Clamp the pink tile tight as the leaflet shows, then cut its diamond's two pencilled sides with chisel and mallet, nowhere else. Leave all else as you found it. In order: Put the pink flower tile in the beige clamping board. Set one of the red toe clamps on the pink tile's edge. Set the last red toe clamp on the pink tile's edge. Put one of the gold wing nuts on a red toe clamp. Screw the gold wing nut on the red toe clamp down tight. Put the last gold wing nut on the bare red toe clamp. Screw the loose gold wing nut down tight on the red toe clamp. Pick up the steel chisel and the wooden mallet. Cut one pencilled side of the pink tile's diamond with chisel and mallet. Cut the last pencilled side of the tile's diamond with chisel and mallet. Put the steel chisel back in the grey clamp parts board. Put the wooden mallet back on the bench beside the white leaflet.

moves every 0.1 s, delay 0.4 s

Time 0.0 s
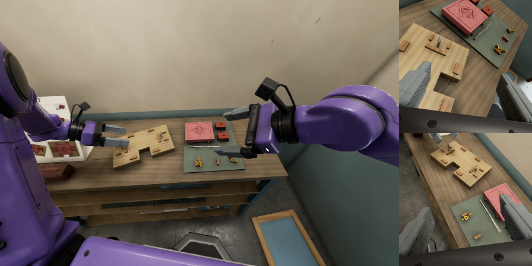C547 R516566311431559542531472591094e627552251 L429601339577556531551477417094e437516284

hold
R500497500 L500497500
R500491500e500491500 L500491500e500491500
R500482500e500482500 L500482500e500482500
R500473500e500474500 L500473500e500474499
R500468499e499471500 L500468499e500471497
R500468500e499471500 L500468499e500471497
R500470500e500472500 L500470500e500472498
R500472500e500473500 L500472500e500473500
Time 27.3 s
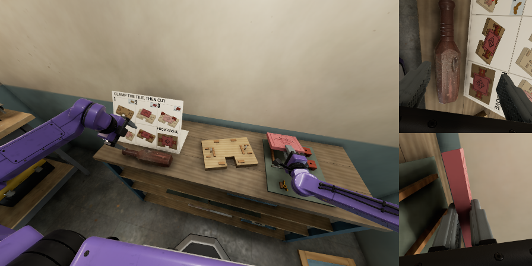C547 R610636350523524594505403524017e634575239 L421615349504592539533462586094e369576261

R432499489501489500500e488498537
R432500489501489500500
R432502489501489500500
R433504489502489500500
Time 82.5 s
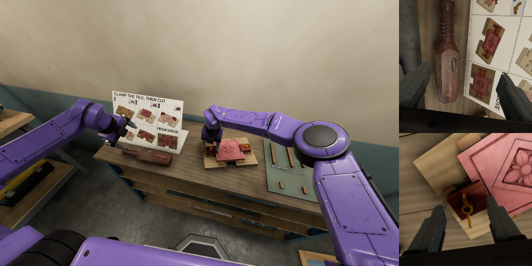C547 R515645357500600500597500474058e569563298 L421615349504592539533462586094e370576261

R474500510
R482500520
R492501527
R502500532
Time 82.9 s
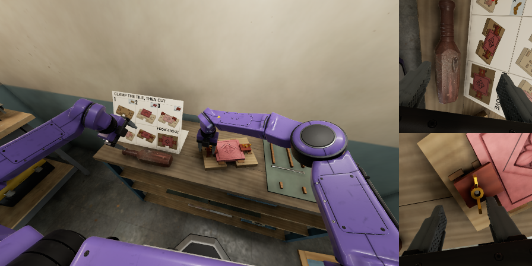C547 R510645352500600500597500474058e567563298 L421615349504592539533462586094e370576261

R509500532
R518500526
R525501515
R528501502
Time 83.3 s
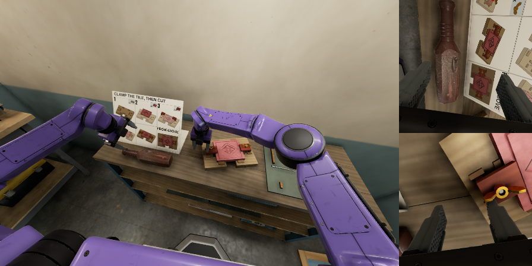C547 R503645357500600499597500474058e559566299 L421615349504592539533462586094e370576261

R527500490
R519500480
R509500472
R499500467
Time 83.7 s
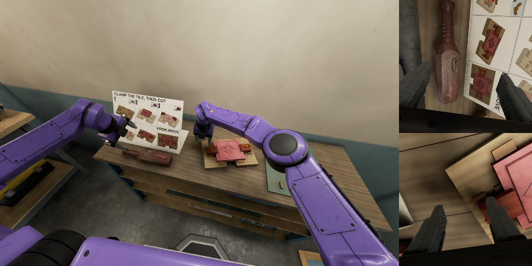C547 R508645365500600499597500474057e555570299 L421615349504592539533462586094e370576261

R491500466
R482499473
R476499484
R472500498
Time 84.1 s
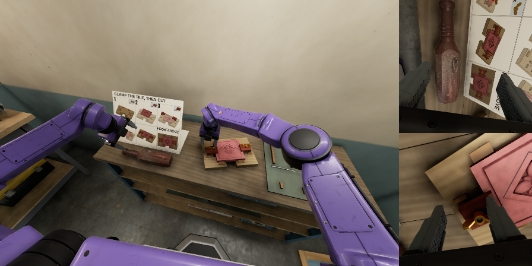C547 R514646361500600501597500475057e565566298 L421615349504592539533462586094e370576261

R473501510
R482501520
R492500527
R502500532
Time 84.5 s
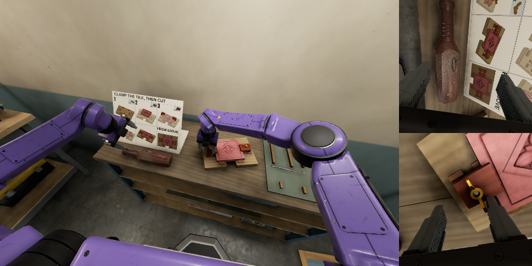C547 R510645352500600500597500474058e568563298 L421615350504592539533462586094e370576261

R509500532
R518500526
R525500516
R528500502
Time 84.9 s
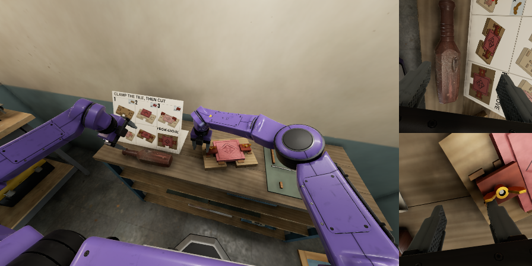C547 R503646357500600500597500474058e559567299 L421615349504592539533462586094e370576261

R527500490
R519500480e534480497
R509500472
R499500467
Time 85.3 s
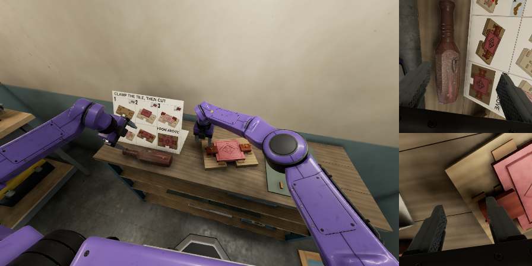C547 R508646365500600499597500474057e555571299 L421615349504592539533462586094e370576261

R492500466
R483500473
R477500483
R480500492
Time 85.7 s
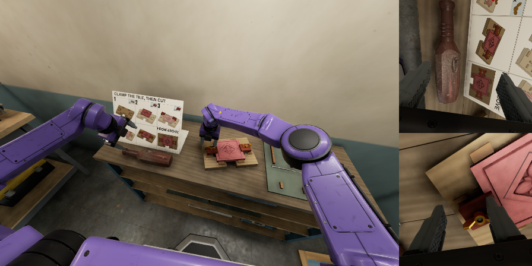C547 R514646361500600500597500475057e565566298 L421615349504592539533462586094e370576261

R487500497
R494500499500500500500
hold
hold
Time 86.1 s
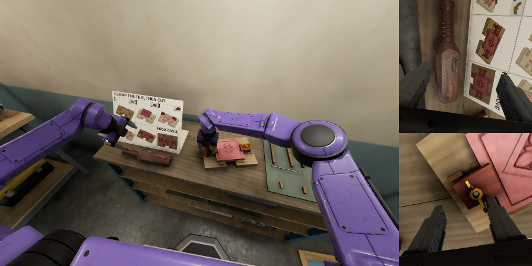C547 R510646352500600500597500475058e567562298 L421615350504592539533462586094e370576261

hold
R492500506
R486500513
R487500523
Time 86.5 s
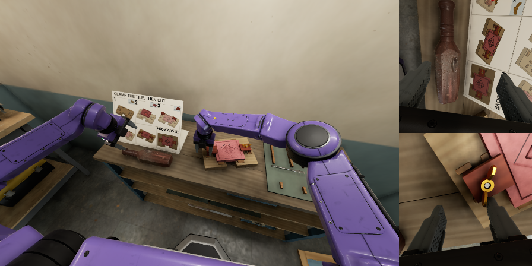C547 R507646351500600500597500475058e565563298 L421615349504592539533462586094e370576261

R493500529
R502500532
R509500532
R518500525
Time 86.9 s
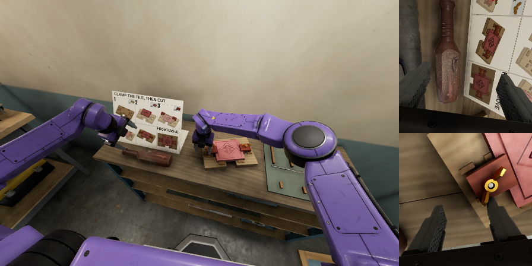C547 R505646353500600500597500474058e563564299 L421615349504592539533462586094e369576261

R525501515
R529500502
R527500490
R519500480
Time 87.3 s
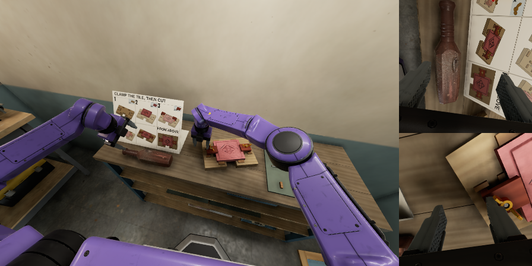C547 R504646361500600500597500474058e555569299 L421615349504592539533462586094e370576261

R508500472
R498500467
R491500466
R482499473
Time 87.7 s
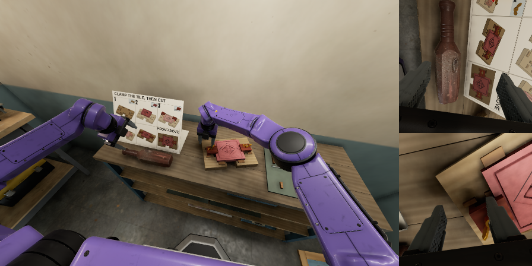C547 R512646364500600500597500475057e560569299 L421615349504592539533462586094e370576261

R476499484
R472500498
R473501510
R482501520
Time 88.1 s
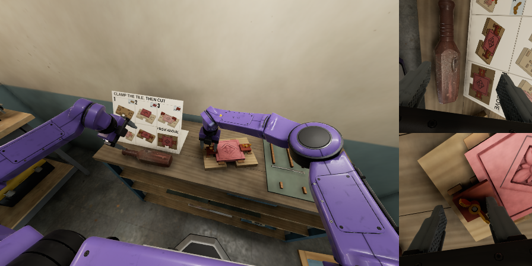C547 R513646355500600501597500475058e568564298 L421615349504592539533462586094e370576261

R492500527
R502500531
R509500532
R518500526
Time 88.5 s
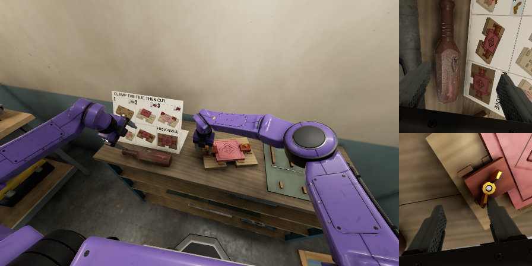C547 R505646353500600500597500474058e563564298 L421615349504592539533462586094e369576261

R525500516
R528500502
R527500490
R519500480
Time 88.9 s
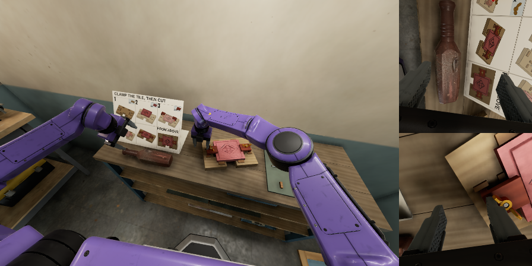C547 R504646361500600500597500474058e555570299 L421615349504592539533462586094e370576261

R510500473500500500477
R507500476e522485497
R507500482499500500478e516489497
R507500489e510493498
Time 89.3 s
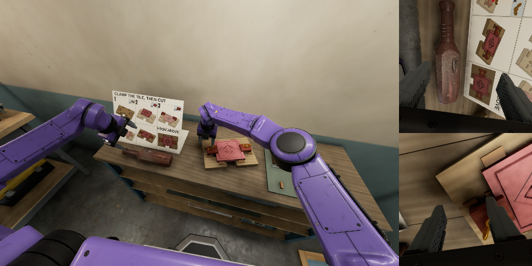C547 R512646364500600500597500475057e560569299 L421615349504592539533462586094e370576261

R503501494
hold
hold
hold
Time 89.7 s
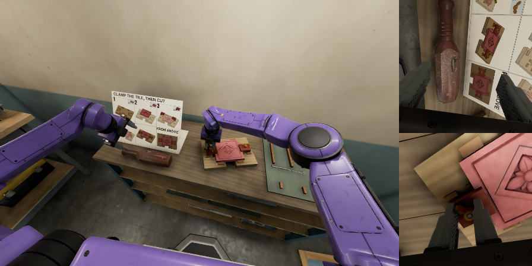C547 R516646358500600501597500475020e568564298 L421615349504592539533462586094e369576261

R501500500500500500481
hold
hold
hold
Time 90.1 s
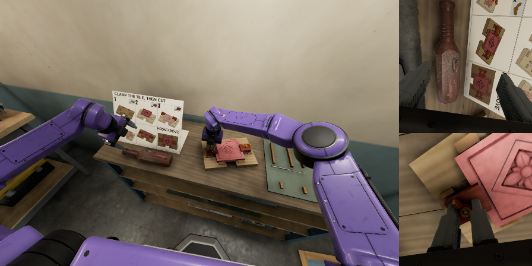C547 R517647356500600500597500475019e570564298 L421615349504592539533462586094e370576261

R501500500500511500500
R501500500500529500500
R501500500500547500500
R501500500500558500500
R501500500501562500500
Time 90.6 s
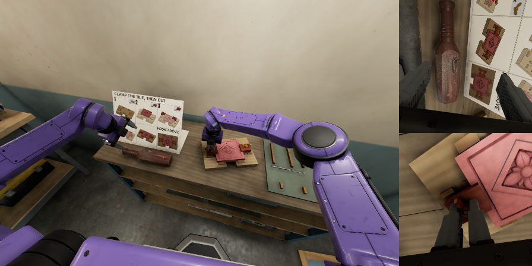C547 R517647356500600500597500475014e570564298 L421615349504592539533462586094e370576261

R501500501501562500500
R501500501501562500500
R501500501501561500500
R501500501500551500500
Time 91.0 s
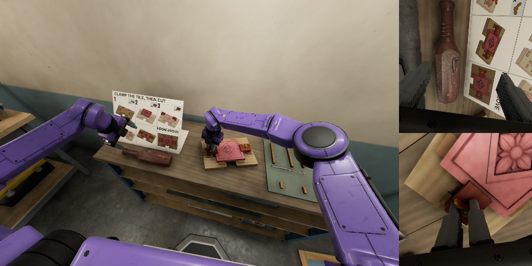C547 R517647356500600500579500439014e570564298 L421615349504592539533462586094e370576261

R501500501500534499500
hold
hold
R501500500500507500500
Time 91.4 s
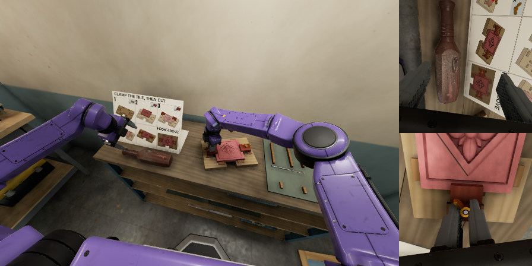C547 R517647356500600500526500404015e571564298 L421615349504592539533462586094e370576261

hold
hold
R501500499500500500500 L497501503495499498488
R501499499500495500510 L493503505489499496476
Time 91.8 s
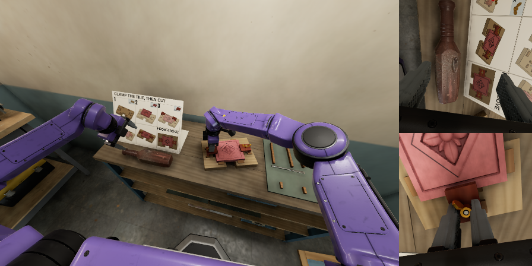C547 R517647356500600500502500400018e570564298 L421615349504592539533462586094e370576261

R501497499500492500509 L489507509483498494500
R500494500500493500500 L487513510480497492495
R499483500500495500500 L486522511479497492500
R500473500500497500500 L486531510480497492500
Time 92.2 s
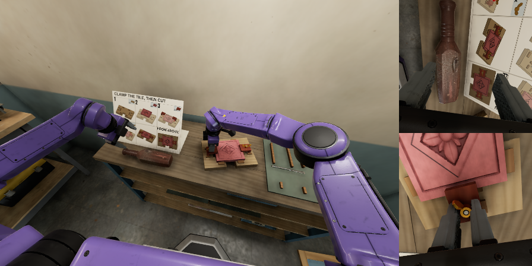C547 R517647356500600500503500400018e571564298 L421615350505593536532464587070e370576261

R506465499500493500500e506477494 L486539510482497493500
R515465496500487500500 L487545508485498494500
R527474494500478500500 L486548507488498495500
R537486491499470500500 L485550506491499497500
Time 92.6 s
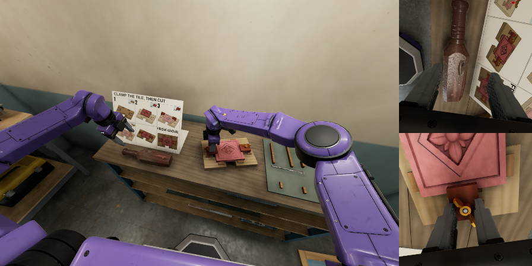C547 R517644356500600500510500401027e571563298 L416620353512598515528482594065e372568268

R544495490499464499500 L485547506495499498500
R547499489499461499503 L486541505
R548499489500460500500 L490527503
R548499489500460500500
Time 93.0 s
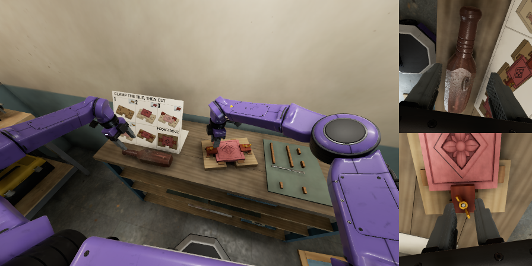C547 R522634355500600501526501403027e575556295 L412634356519598498525497597065e377564277

R548500489500460500500
R548501488499459500500 L500501499500500500500
R548502489499459499500
R548503489499459499500
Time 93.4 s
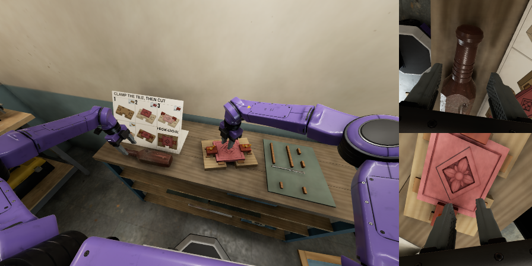C547 R537633352500600500564500423030e587553291 L408647357520598495524500597065e379566282

R548504489500460499500
R548504489500460500500
R548505489500460500500
R548506489499460500500
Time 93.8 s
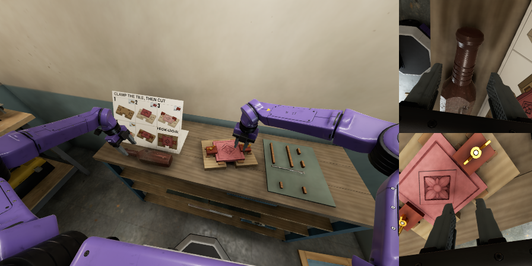C547 R553633348500600500591500460030e598552285 L408647357520598495524500597065e379567282

R548508489499460500500
R547508489499459500500
R547509489500459500500
R548509489500459499500
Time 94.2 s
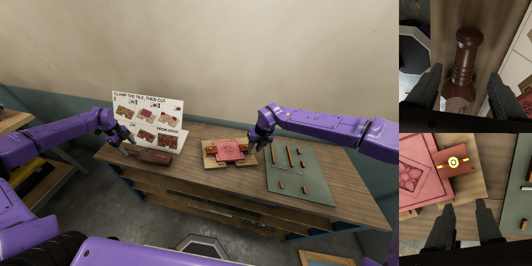C547 R566634345500600501600500498030e608552278 L408647357520598495524500597065e379567282

R548510489500460499500
R548511489500460499500
R548511489500460500500
R548512489499460500500
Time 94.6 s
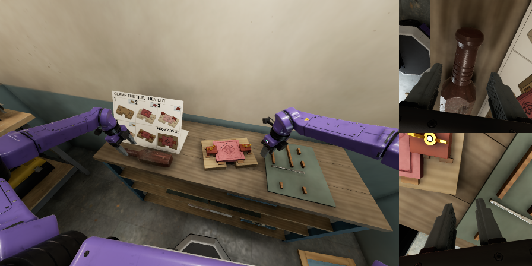C547 R584637341500600500588500547030e616553270 L408647357520598495524500597065e379567282

R545515489499463500500
R541520490500468500500
R532527492500477500500
R523530494500486499500
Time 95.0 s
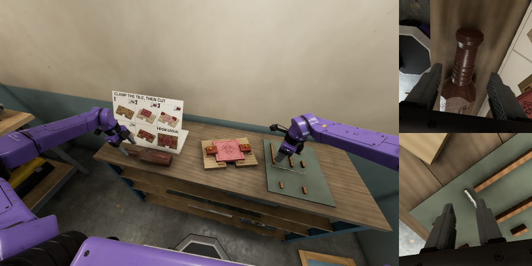C547 R599641338500600501559500581030e622556263 L408647357520598495524500597065e379567282

R513524497
hold
L499500500
hold
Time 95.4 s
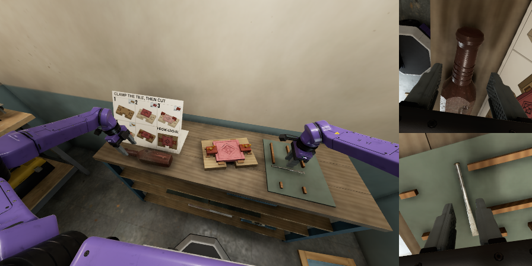C547 R612648335500600500528500596030e625559259 L408647357520598495524500597065e379567283

hold
hold
R497507500 L497511500500500500496
R495514500500501501500 L494522499500500500491
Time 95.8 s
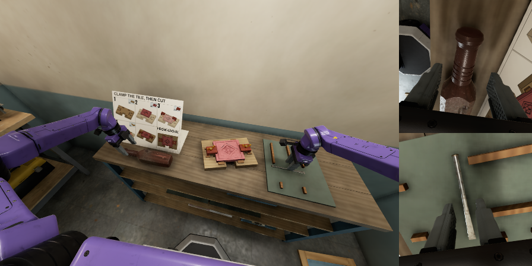C547 R614652334501600500525500597030e626562259 L408647357520598495524500597065e379567282

R493519500 L493530499
R493519501500500501497 L494531499500500500494
R495518500500500500500 L497529500
R497515500 L499526500
R499511500 L500518500
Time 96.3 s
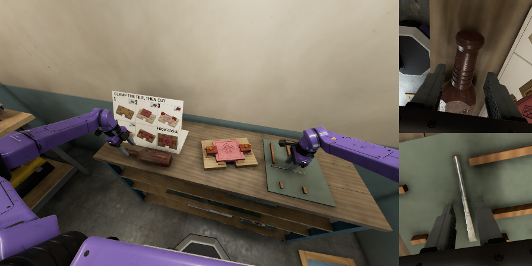C547 R613654334501600500525500597030e625562260 L407650357520598495524500597056e379567283

hold
hold
hold
hold
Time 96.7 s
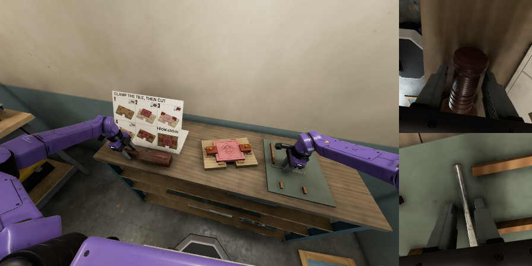C547 R612660334500600500526500597027e625564262 L405660357520598495525500597050e381570285

R500502500500500500472 L500500501500500500460
L500500500500500500460
L500500500500500500462
R500501500500500500504
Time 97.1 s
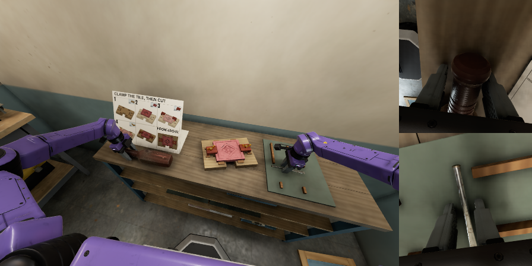C547 R612661334500600500526500597027e625565263 L406662357520598495524500597050e381571286

hold
hold
hold
hold
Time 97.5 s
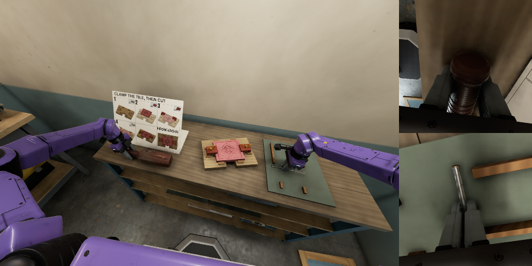C547 R612661334500600500526500597007e625565263 L406662357520598495524500597038e381571286

R501500501 L500499500505501499500
R501499501 L500497500510501498500
L500495500516501496500
L500494499520501495500
L499493498522501494500
L500493498523501494500
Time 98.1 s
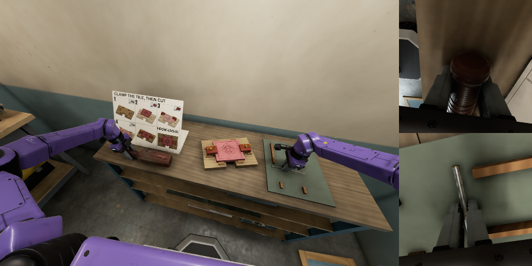C547 R612661334500600500525500597011e625565262 L405662357521598496524499597038e381571285

L500493498523501494500
L500494498523501494500
L500494497523501494500
L500494497523501494500
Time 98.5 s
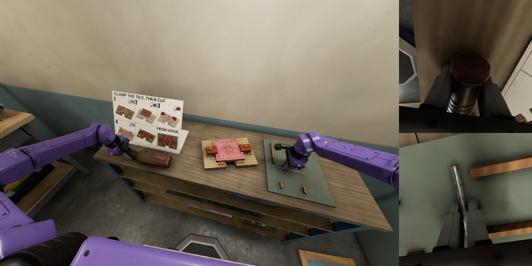C547 R612661334500600500526500597011e625565262 L405661357525596515524479595038e374574274

L500494496523501494500
L499493496523501494500
L499493495523500494500
L499494495523500494500
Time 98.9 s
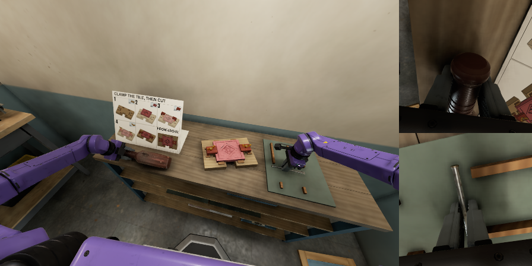C547 R612661334500600500526500597011e625565262 L405659356531587539522454586038e369580260

L499494495523500494500
L498494495523500494500
L498494495523500494500
L499494495523500493500
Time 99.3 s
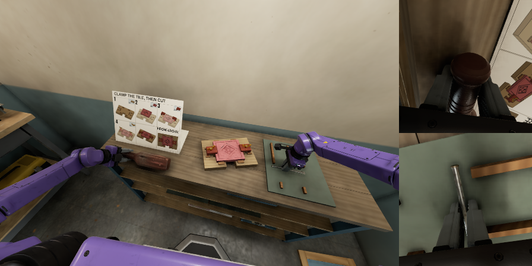C547 R612661334500600500526500597011e625565262 L405658355536574557520435573038e368586247

L500494495523500493500
L501493495523500493500e545563470
L501492495524500493500e546555477
L501490494523500493500e544546484
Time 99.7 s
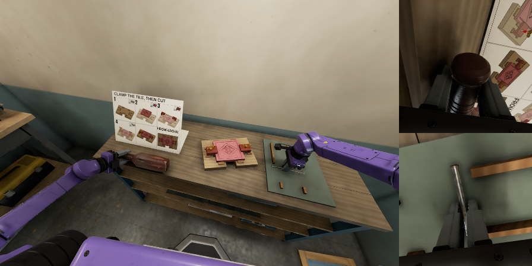C547 R612661334500600500526500597011e625565262 L404656354541553575514416552038e372598234

L501480494523500493500e535533488
R500500499500500500489 L499471495520499493500e521517491
R500500499 L499464496516499494500e507503492
L499465496511500494500e497495494
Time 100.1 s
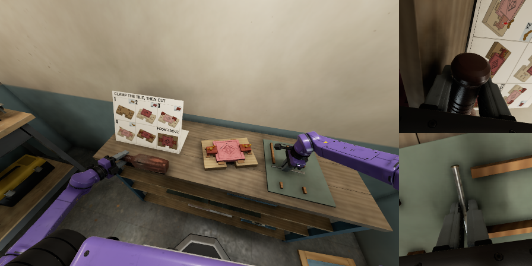C547 R612661334500600500526500597011e625565262 L404654352544529585509405528038e385618224

L500474497e495494496
L500485498e497496498
Le500499500
hold
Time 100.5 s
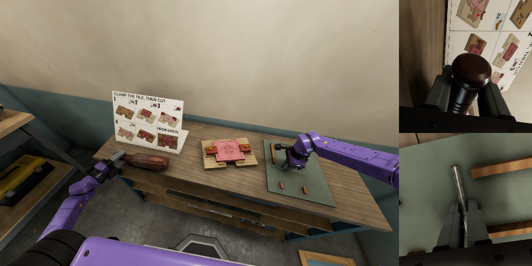C547 R612661334500600500526500597011e625565262 L404647350544507589504400506038e393626220

L501498500500500497500
hold
L501498500500500496500
hold
